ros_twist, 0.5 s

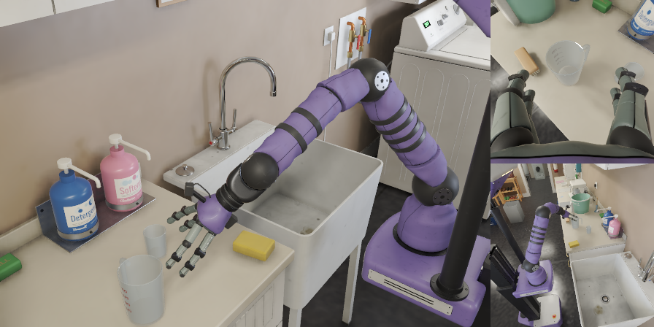R 431 574 1081, 52 49 -70, 69 -72 0, 126, tips 18 -74 147, 18 74 147, -18 74 147, -18 -74 147. Camera -198 1158 1793, 52 -68 -51, -80 -60 0

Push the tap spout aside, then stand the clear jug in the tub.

twist: {linear: {x: -0.008, y: 0.016, z: -0.002}, angular: {x: -0.01, y: 0.00, z: 0.01}}
gripper: {position: 0.126}
thumb: {thumb_x: 0.000, thumb_y: 0.000, thumb_z: 0.000}
index: {index_x: 0.000, index_y: 0.000, index_z: 0.000}
middle: {middle_x: 0.000, middle_y: 0.000, middle_z: 0.000}
ring: {ring_x: 0.000, ring_y: 0.000, ring_z: 0.000}
